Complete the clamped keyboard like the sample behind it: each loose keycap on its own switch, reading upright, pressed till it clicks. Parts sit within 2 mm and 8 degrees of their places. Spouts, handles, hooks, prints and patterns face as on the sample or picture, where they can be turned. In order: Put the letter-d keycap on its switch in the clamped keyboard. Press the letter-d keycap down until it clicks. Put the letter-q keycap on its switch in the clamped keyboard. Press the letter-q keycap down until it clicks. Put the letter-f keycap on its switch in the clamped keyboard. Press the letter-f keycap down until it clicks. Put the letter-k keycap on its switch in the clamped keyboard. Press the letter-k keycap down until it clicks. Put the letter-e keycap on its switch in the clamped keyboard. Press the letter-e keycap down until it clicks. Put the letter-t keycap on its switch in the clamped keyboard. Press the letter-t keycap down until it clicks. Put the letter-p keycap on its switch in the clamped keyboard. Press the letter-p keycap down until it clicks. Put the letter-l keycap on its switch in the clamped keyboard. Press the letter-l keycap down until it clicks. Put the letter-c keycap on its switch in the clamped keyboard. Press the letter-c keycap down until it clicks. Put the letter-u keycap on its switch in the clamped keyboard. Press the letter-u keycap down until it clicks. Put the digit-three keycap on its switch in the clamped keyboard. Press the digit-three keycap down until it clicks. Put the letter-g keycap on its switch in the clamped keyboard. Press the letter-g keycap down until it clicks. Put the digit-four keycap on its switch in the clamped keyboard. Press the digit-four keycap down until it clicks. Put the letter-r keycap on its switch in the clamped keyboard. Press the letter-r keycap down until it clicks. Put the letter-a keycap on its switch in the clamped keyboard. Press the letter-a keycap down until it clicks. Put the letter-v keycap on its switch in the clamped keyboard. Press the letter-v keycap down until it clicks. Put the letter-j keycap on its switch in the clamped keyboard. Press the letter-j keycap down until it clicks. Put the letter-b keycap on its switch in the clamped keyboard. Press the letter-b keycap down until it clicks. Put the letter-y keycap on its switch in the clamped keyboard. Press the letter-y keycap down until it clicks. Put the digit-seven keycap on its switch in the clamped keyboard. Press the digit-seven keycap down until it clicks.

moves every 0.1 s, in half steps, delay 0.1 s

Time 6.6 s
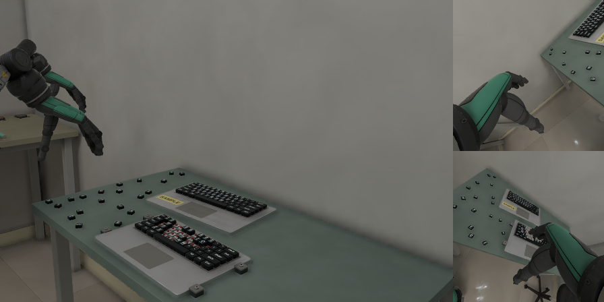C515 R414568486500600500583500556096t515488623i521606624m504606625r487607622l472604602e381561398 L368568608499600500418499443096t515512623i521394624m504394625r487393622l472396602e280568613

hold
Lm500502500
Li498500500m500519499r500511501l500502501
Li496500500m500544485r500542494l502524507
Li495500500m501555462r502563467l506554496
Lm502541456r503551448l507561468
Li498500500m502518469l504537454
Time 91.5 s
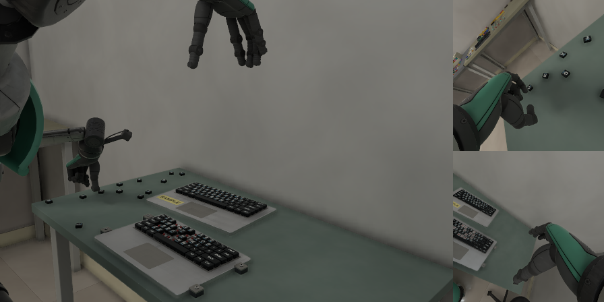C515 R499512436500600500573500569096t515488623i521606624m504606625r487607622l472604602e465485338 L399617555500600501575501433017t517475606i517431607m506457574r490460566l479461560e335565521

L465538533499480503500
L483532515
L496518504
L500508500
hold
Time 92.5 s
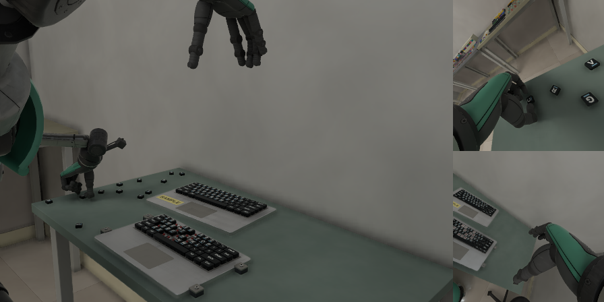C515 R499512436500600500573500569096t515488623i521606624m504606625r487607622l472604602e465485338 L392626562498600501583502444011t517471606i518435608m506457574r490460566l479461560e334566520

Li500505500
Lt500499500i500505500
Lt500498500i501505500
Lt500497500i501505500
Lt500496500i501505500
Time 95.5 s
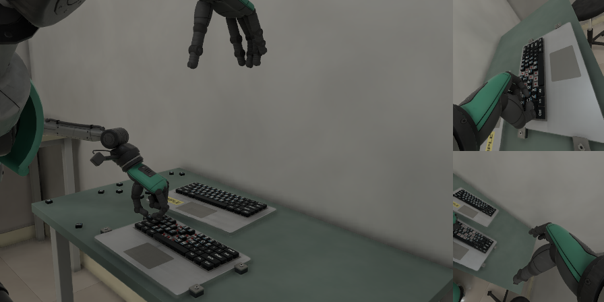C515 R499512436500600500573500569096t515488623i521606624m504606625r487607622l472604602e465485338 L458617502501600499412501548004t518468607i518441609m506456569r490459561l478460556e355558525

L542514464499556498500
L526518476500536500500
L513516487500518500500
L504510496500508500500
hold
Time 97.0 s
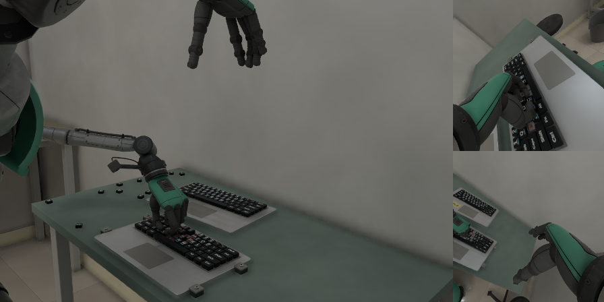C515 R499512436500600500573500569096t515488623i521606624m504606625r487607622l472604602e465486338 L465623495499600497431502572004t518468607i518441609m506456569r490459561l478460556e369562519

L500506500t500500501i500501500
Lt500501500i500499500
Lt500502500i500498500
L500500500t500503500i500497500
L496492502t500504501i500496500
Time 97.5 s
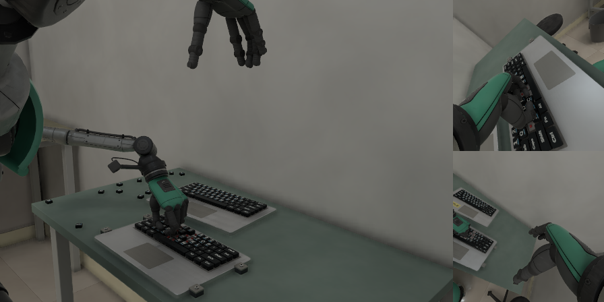C515 R499512436500600500573500569096t515488623i521606624m504606625r487607622l472604602e465486338 L465623495499600497431501572007t518469606i518439609m506456569r490459561l478460556e369562519

L488488512502500504500t499509501i499491499m500500502r500500502l500500501
L482488522504500509500t499513501i498487499m500500503l500500502
L477492525504500512500t498511502i498487499m500501504e496480511
L478496524503500510500t498506500r500500502l500500502
L486498516503500505500m500500502
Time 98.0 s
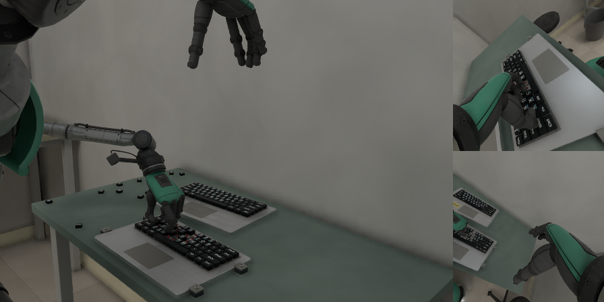C515 R499512436500600500573500569096t515488623i521606624m504606625r487607622l472604602e465485338 L460621501492600499431495572028t516483608i516424608m506457573r490459564l478460558e367559521

Lt500501499
Lr500501501
Ll501501501
Lr500501501
hold
L502500499t501495500i501505500
L504500496499500498500
L507500492498500496500i500505500
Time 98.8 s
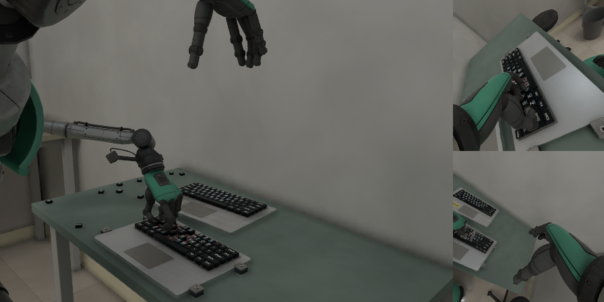C515 R499512436500600500573500569096t515488623i521606624m504606625r487607622l472604602e465485338 L460621501491600500431494572026t516482607i517425608m506456574r490460566l479461559e367559521

L507500492500500496500t500497500i500505500
L507502492500500496500t500498499i500505500
L507502492498500496500t500498499i501505500
L507500492498500496500i500505500
L506500495500500496500t501497500i501505500
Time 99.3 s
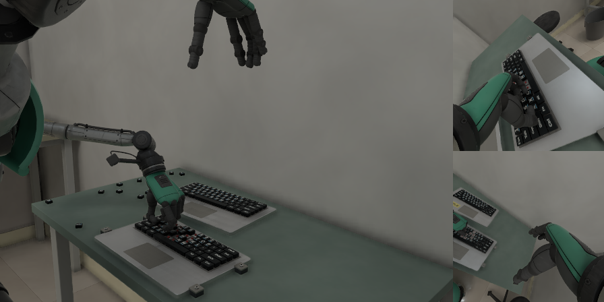C515 R499512436500600500573500569096t515488623i521606624m504606625r487607622l472604602e465485338 L462621499495600499431497572018t517477606i517433608m506456574r490460566l479461559e368560521

L505502493500500496500t501496500i501505500
L507502492500500496500t501496500i501505500
L507500492500500496500t500496500i500505500
L508500494500500496500t500496500i500505500
L508500494498500496500t500496500i500505500
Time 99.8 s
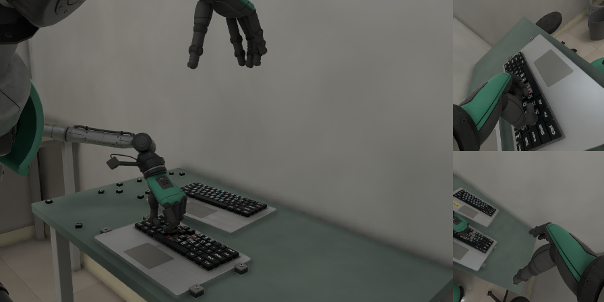C515 R499512436500600500573500569096t515488623i521606624m504606625r487607622l472604602e465485338 L464621497499600499431500572009t518472606i518440608m506456574r490460566l479461559e368561520

L507500492498500496500t500496500i501505500
L504502494500500496500t500496500i501505500
L501504497t500496500i501505499
L500506500500500500500t500496500
L500506500t500496500
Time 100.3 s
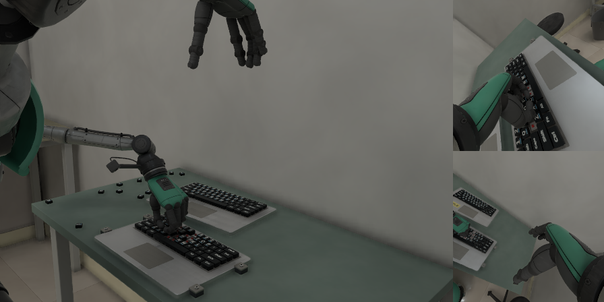C515 R499512436500600500573500569096t515488623i521606624m504606625r487607622l472604602e465485338 L466622496502600498431502572000t517466606i519448608m506456574r490460566l479461559e368562520

L500504500500496500500t500496500i500501500
L500504500500490500500t500496500
L498502501500486500500t500496500
L498502501500484500500t500496500
L498502501500486500500t500500499
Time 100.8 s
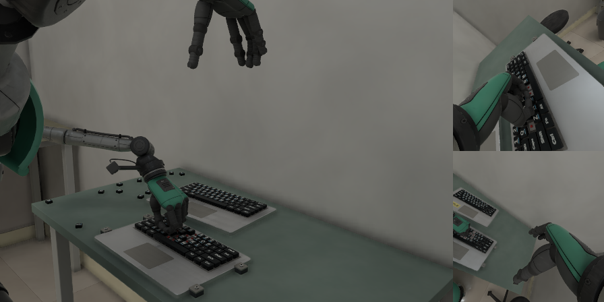C515 R499512436500600500573500569096t515488623i521606624m504606625r487607622l472604602e465485338 L466622496502600498426502567000t517460606i519448608m506456574r490460566l479461559e366562520

Lt500499499i500502499m500500499r500500499l500500499
Lm500500498r500499498l500500498
L500498500m500500497
L500496500r500499498l500499498
L500496500
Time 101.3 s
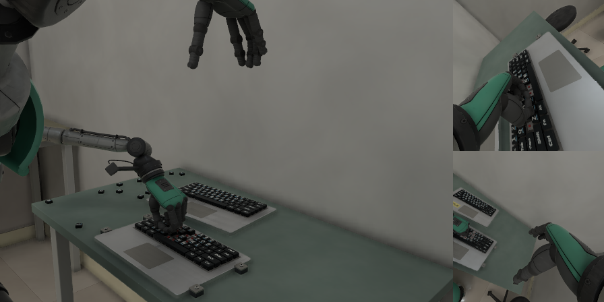C515 R499512436500600500573500569096t515488623i521606624m504606625r487607622l472604602e465485338 L466622496502600498422502563000t517461606i519449607m506456572r491459564l479461558e365562520

Lm500500499
hold
hold
L497498504501502502500t501501500i500499500
L496496504t499509502i498489501m500500502r500501501l500501501
L492496506500504504500t499519502i497479501r499500502l500501502
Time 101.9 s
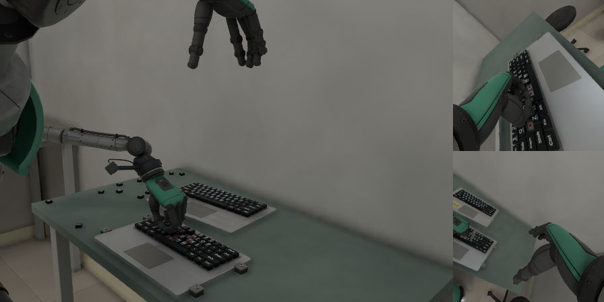C515 R499512436500600500573500569096t515488623i521606624m504606625r487607622l472604602e465485338 L465622496501600499423502564000t517461606i519448608m506456570r491459563l479460557e365561521

L491496509499506507500t497520500i497478500m500500502l500501503
L491496509499506507500t499514499i498484499m500500502r500500502
L491496509500506504500m500500502
L489498510501508506500
L489498510501508506500
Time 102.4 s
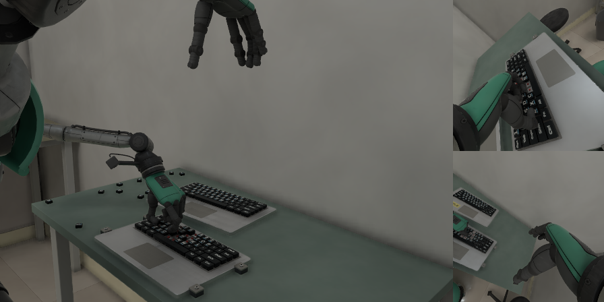C515 R499512436500600500573500569096t515488623i521606624m504606625r487607622l472604602e465485338 L463621499496600499426498568028t515483607i516423608m506456574r490459566l478461560e366560521

L490496507501506506500
L491496509501506506500
L493500508
L494502505499504503500
hold
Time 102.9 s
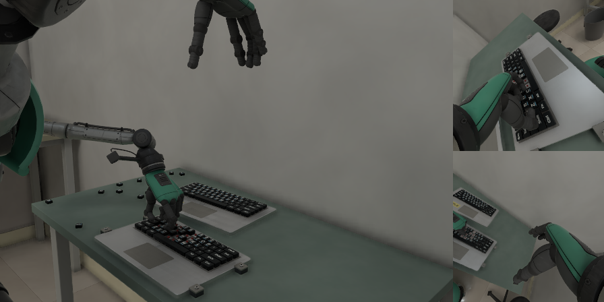C515 R499512436500600500573500569096t515488623i521606624m504606625r487607622l472604602e465485338 L460621501491600499430494572029t516483607i516423607m506456574r490459566l478461560e367559521

hold
L500498500501500502500
hold
hold
L496506502501498511500
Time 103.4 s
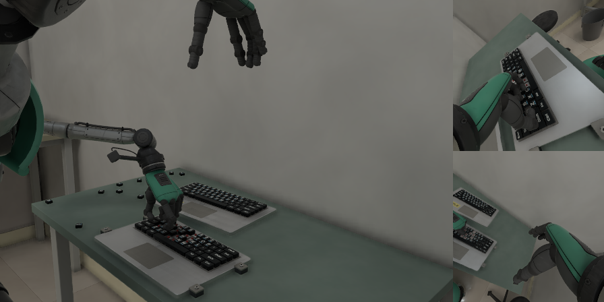C515 R499512436500600500573500569096t515488623i521606624m504606625r487607622l472604602e465485338 L460621501490600500431493572029t516483607i516423607m506456574r490459566l478461560e368559521

L494514505503498521500
L496526504502500517500e525494492
L496538504
L494538505
Li499497505
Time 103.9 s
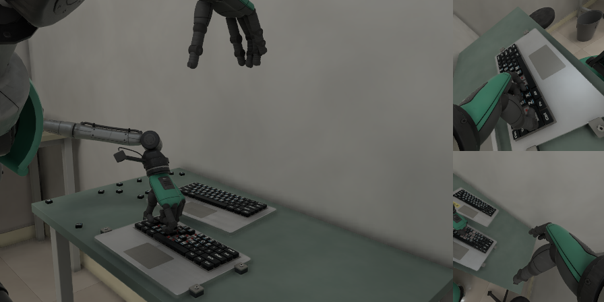C515 R499512435500600500573500569096t515488623i521606624m504606625r487607622l472604602e465485338 L460623501482598499432488572027t516483607i517426603m506456574r490459566l478461560e373559519

Lt500501500i498496507
Li498495507
L490528507t501497499i499498506
L491506504t501495500i499502505
L493484504
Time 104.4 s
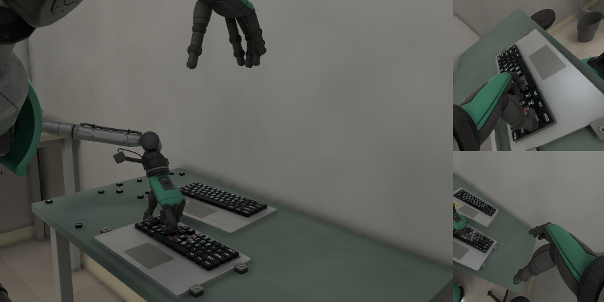C515 R499512435500600500573500569096t515488623i521606624m504606625r487607622l472604602e465486338 L460623501482598499432489572026t516482606i517425604m506456574r490459566l478461560e372558520

L489476505504496504500t500496500i500504502
L480472510503490501500i500504500
L454474525501476497500
L426478541502462495500i500502500
L404488554501450493500t500501500e363478530
